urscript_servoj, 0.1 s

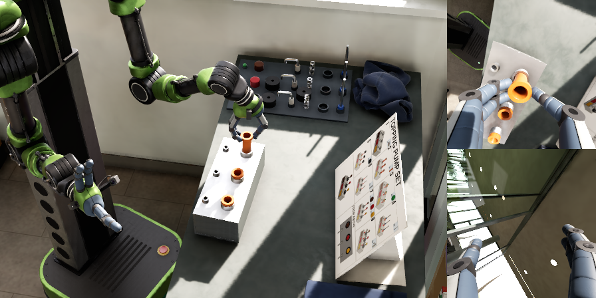R joints 21 -18 142 3 -30 -3, 491 -374 508, 68 -24 69, -65 24 72, 126, tips 0 -75 146, 12 74 147, -12 74 147. L joints -4 1 124 -23 -93 -149, 483 234 181, -2 -1 -100, 82 57 -2, 29, tips 0 22 145, 12 -23 146, -12 -24 146. Torso joints 671. Base. Camera 1223 -959 1551, -40 58 -71, 84 55 -3
servoj([0.3720, -0.3079, 2.4729, 0.0504, -0.5241, -0.0453]) # right
rq_move(0) # right
set_thumb([0.000, -0.075, 0.146]) # right
set_index([0.012, 0.074, 0.147]) # right
set_middle([-0.012, 0.074, 0.147]) # right
servoj([-0.0687, 0.0222, 2.1646, -0.4009, -1.6187, -2.6076]) # left
rq_move(197) # left
set_thumb([0.000, 0.022, 0.145]) # left
set_index([0.012, -0.023, 0.146]) # left
set_middle([-0.012, -0.024, 0.146]) # left
set_torso([0.671])
set_base([0.000, 0.000, 0.0000])

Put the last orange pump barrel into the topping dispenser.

servoj([0.3717, -0.3078, 2.4725, 0.0496, -0.5239, -0.0446]) # right
servoj([-0.0678, -0.0350, 2.0824, -0.4015, -1.4876, -2.5526]) # left
rq_move(227) # left
set_thumb([0.000, 0.007, 0.140]) # left
set_index([0.012, -0.009, 0.142]) # left
set_middle([-0.012, -0.010, 0.142]) # left
